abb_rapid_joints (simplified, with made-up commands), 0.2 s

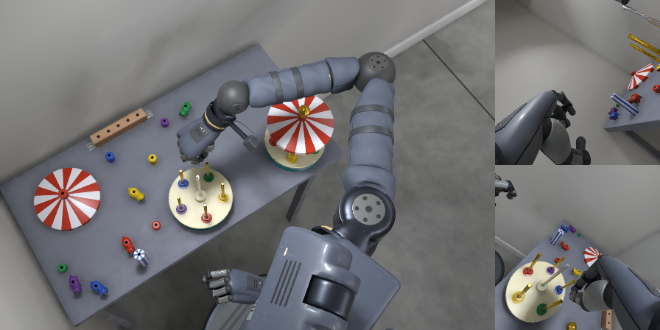R joints 87 63 -90 117 101 -53 -23, 456 -168 994, 1 0 -100, 31 95 0, 0, tips 15 41 125, 17 52 126, 6 43 74, -10 40 66, -21 39 59. L joints -21 -2 -75 112 -115 -105 57, 240 43 931, 51 61 -60, -63 -21 -75, 25, tips 16 -19 107, 17 -75 107, 6 -43 74, -10 -40 66, -21 -39 59. Torso joints 710. Base. Camera 104 154 2216, 19 -30 -94, -77 -63 4
T_ROB_R: MoveAbsJ [86.8,63.0,-90.0,116.7,100.8,-53.0,-23.1], v10, fine, tool0;
T_ROB_R: g_MoveTo 0.0;
T_ROB_R: Set_thumb [14.9,41.4,124.7];
T_ROB_R: Set_index [16.7,52.4,125.9];
T_ROB_R: Set_middle [6.0,43.3,74.0];
T_ROB_R: Set_ring [-9.6,40.2,65.6];
T_ROB_R: Set_little [-21.4,38.8,59.2];
T_ROB_L: MoveAbsJ [-21.4,-1.7,-75.0,112.4,-114.9,-104.8,56.6], v10, fine, tool0;
T_ROB_L: g_MoveTo 25.1;
T_ROB_L: Set_thumb [16.1,-18.8,106.8];
T_ROB_L: Set_index [16.6,-74.5,107.3];
T_ROB_L: Set_middle [6.2,-43.4,74.1];
T_ROB_L: Set_ring [-9.7,-40.3,65.7];
T_ROB_L: Set_little [-21.5,-39.3,59.5];
Set_torso [709.6];
Set_base [0.0,0.0,0.0];

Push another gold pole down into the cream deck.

T_ROB_R: MoveAbsJ [86.4,65.8,-89.7,118.2,101.7,-53.6,-24.6], v80, fine, tool0;
T_ROB_R: Set_thumb [15.9,49.4,121.7];
T_ROB_R: Set_index [17.7,43.4,122.9];
T_ROB_R: Set_middle [6.0,43.3,71.0];
T_ROB_R: Set_ring [-9.6,40.4,62.4];
T_ROB_R: Set_little [-20.5,38.8,56.1];
T_ROB_L: g_MoveTo 25.0;
T_ROB_L: Set_thumb [16.1,-19.6,106.8];
T_ROB_L: Set_index [16.6,-74.4,107.3];
T_ROB_L: Set_middle [6.2,-43.6,73.6];
T_ROB_L: Set_ring [-9.7,-40.5,65.7];
T_ROB_L: Set_little [-21.3,-39.3,59.5];
Set_base [0.2,0.0,0.0];
